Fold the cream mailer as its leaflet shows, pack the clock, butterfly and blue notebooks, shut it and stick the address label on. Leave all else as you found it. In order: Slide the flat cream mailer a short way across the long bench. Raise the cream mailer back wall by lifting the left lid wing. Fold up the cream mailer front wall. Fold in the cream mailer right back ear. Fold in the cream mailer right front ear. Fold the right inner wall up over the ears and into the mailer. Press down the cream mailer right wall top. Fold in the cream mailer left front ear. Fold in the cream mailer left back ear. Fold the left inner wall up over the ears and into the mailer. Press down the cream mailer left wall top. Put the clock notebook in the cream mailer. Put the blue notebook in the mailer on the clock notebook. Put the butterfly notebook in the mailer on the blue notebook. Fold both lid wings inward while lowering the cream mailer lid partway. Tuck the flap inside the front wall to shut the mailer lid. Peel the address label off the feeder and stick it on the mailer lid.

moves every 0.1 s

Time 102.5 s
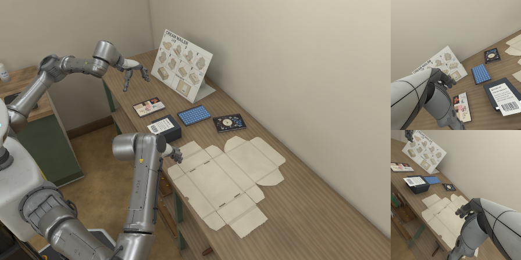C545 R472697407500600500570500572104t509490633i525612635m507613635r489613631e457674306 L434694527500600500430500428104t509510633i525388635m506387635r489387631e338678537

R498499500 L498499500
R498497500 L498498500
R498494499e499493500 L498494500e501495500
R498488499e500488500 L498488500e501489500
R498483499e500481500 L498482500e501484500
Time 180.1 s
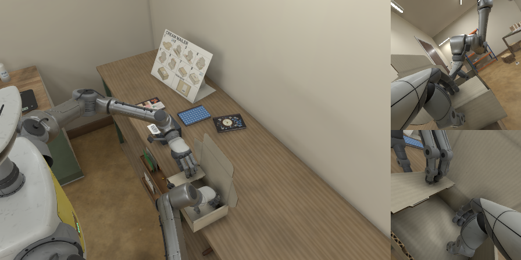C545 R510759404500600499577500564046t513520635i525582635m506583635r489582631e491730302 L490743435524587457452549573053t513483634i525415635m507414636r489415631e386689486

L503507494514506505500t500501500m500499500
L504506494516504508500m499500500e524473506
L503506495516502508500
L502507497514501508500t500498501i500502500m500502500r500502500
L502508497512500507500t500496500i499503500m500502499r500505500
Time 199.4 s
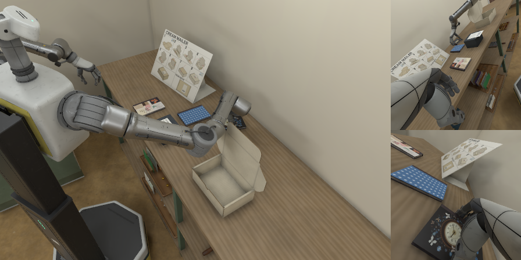C545 R545760531499600504479496598104t508481629i525609636m506613634r489609631e506693434 L357729581500600500400500501043t514479634i525419635m507419635r489419631e255644559

Rt498513504m500497500
Rt499516503i499487501m500491501r500499500
Rt500521503i499484500m500489501r500495500
R499496500t499518502i499480500m500491501r500492500
R499489500t499517502m500491501r500496501
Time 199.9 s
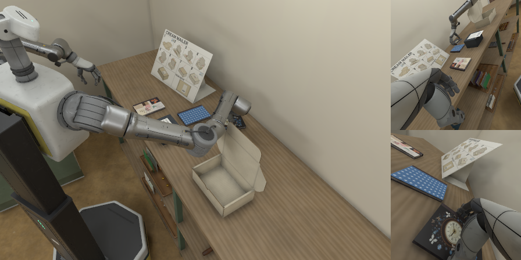C545 R545759531499600503479496598104t508487631i525607635m506608635r489608631e506693434 L357729581500600500400500501043t514479634i525419635m507419635r489419631e255644559

R499481500t499516502r500495501
R499474499t498516502i499482502
R499470499t498516502r500496501
R499469499t498516502i499481502
R499476499t498515502i498480502
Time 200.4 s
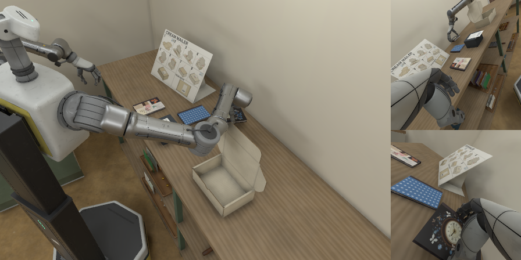C545 R545746531499600504479496598104t508487631i526607634m506608635r489608632e508688431 L357729581500600500400500501043t514479634i525419635m507419635r489419631e255644559

R500487499t498515502r500497501
Rt498515502
Rt497515502i499480502
Rt497515502r500498500
R497488497t497515502
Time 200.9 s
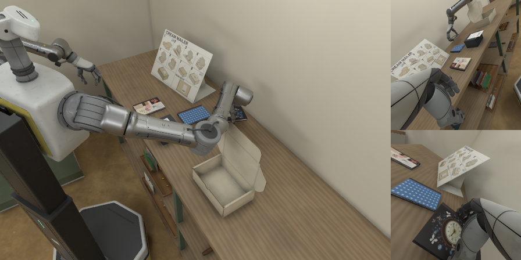C545 R545745531499600504479496598104t508487631i525607635m506608635r489609632e509687430 L357729581500600500400500501043t514479634i525419635m507419635r489419631e255644559

R494470495t497515502
R485465486t497515502r500497500e506483477
R470477474500501500500t497515502e504485460
R459492464500502500500t497515502e500488450
R455498461t497515502r500496501
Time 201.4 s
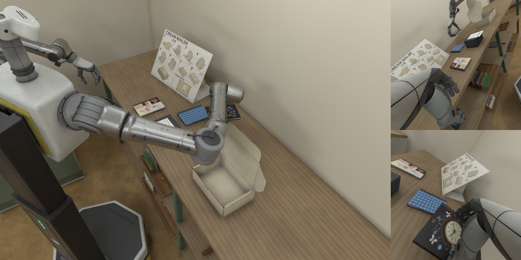C545 R532734520500600504481496598104t508487631i526607635m506608635r489608631e511679413 L357729581500600500400500501043t514479634i525419635m507419635r489419631e255644559

R455499461500501501500t497515502i498480502
R455500461500501501500t496515502
R454500461500502501500t496515502r501497500
R454500461t496515502
R454499461500502501500t496515502
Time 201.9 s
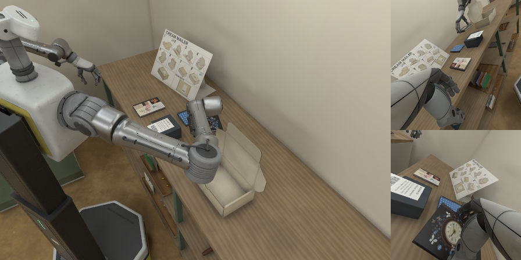C545 R509734500501600504484496599104t508486631i525606635m506607635r489608631e506670389 L357729581500600500400500501043t514479634i525420635m507419635r489419631e255644559

R454499460t496514502
R456500460500502501500t496514502r500496501
R460500459499503501500t496514502
R471500456499504501500t496511501i499483502m500494501r500497501
R486500452500507501500t497509501i499485502r500498500e473488458
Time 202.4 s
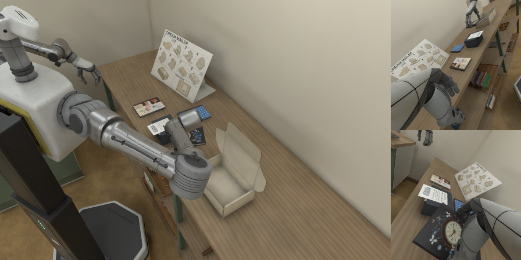C545 R490734479500600505490495599104t508486631i525607635m507608635r489608632e498660370 L357729581500600500400500501043t514479634i525419635m507419635r489419631e255644559

R497500449500509501500t497507500i499487501m500495500r500499500e466494454
R504500445499512500500t497510501i498482502m500493500r500498500
R511500447499514500500t497515502i498480502m500493500r500497501e455501453
R520502454499518500500t497516502e456513461
R528503462499522500500t497516502e462519472
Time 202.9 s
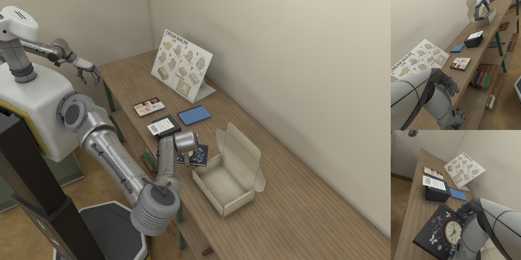C545 R495734454500600505516495599104t508487631i525606635m507607635r489608632e475661345 L357729581500600500400500501043t514479634i525420635m507419635r489419631e255644559

R534504469499525500500t497515502r500498500
R537504473499526500500t496514502i499481502m500492501
R538505475499526499500t496514502
R537504475499527499500t496514502i498479502
R537504475499527499500t496514501m500493500r500497500
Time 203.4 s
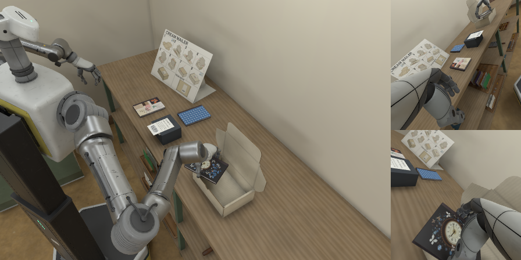C545 R514737440502600504559496581104t508486631i525606635m507607635r489608632e461674338 L357729581500600500400500501043t514479634i525419635m507419635r489419631e255644559

R537504475500527499500t496514502
R538504476500527499500t496514501i499480501
R532503479500523500500t496514501r500496501
R518502487499513500500t496514501
Rt496514502
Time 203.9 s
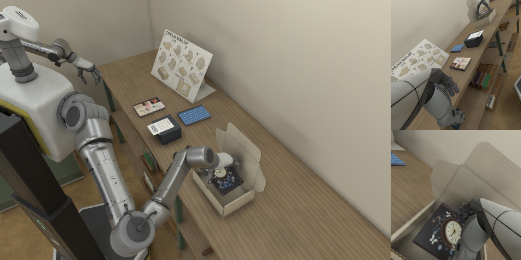C545 R528738430503600503583496555104t508487631i526606635m507607635r489608632e457686340 L357729581500600500400500501043t514479634i525420635m507419635r489419631e255644559

Rt496513502
Rt496514502i498480502r500497500
Rt496514502
Rt496514502
R500500500t496514502r500496501
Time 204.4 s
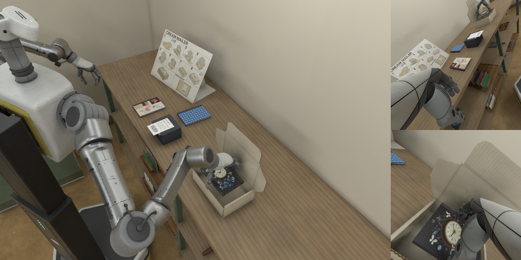C545 R528739431503600502583496555104t508486631i526606635m507607635r489608631e457687340 L357729581500600500400500501043t514479634i525419635m507419635r489419631e255644559

Rt496514502
Rt496514502
R499498500t497514502r500497500
Rt497514502
R499499500t497514502
R500509500t497514502r500496501
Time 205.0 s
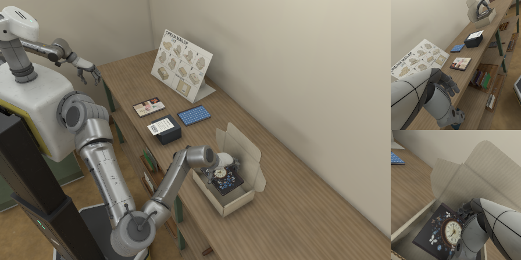C545 R528739431503600502583496555104t508486631i526606635m507607635r489608631e458687341 L357729581500600500400500501043t514479634i525419635m507419635r489419631e255644559

R502521500500501500500t497513501i498482501
R502530500t497510501i499485502m500495501r500497501
R500532499t497509501i499483502
R499529499t497514502i498480502m500493500
R498522499t497514502
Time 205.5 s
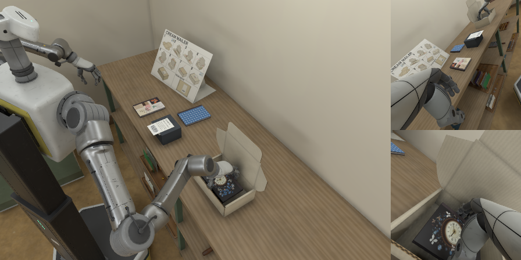C545 R529753431503600502584496554104t508486631i526606635m507607635r489608632e455697344 L357729581500600500400500501043t514479634i525419635m507419635r489419631e255644559

R498516499t497514502
R498513499t498512502i499483502
R498509499t499505501i499493501m500497500r500499500
Rt500500499i500501500m500500501r500501500
Rt500500499m500501500
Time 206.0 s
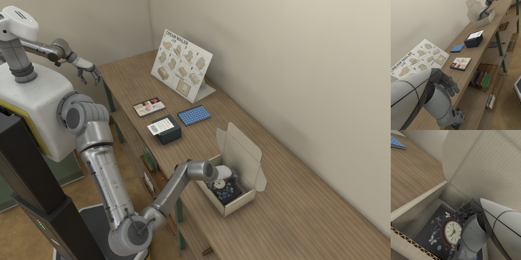C545 R529759431503600502584496555104t508485631i526607635m507608635r489609631e453700346 L357729581500600500400500501043t514479634i525419635m507419635r489419631e255644559

Rt500499499r500501500
Rt500499500i500501500m500501500r500501500
Rt500497499i500502500m500503500r500502500
Rt500496497i500503500m500505500r500503500
Rt499495497m500505500r500503500
Rt499494497
